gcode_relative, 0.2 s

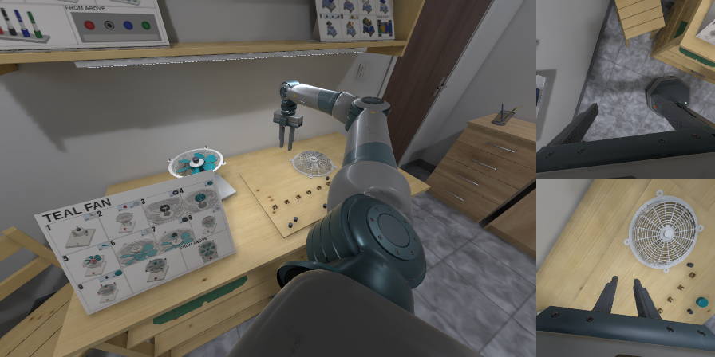R 473 -773 150, 0 1 -100, -100 0 0, 37. L 378 531 386, 0 0 -100, 0 -100 0, 128. Base. Head -56 40. Camera 101 -71 604, 43 -63 -64, -83 -56 0

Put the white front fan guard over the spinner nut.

T1 G91 G1 X-33.3 Y-42.4 Z-7.9 A0.0 B-0.5 C3.9 S36.6
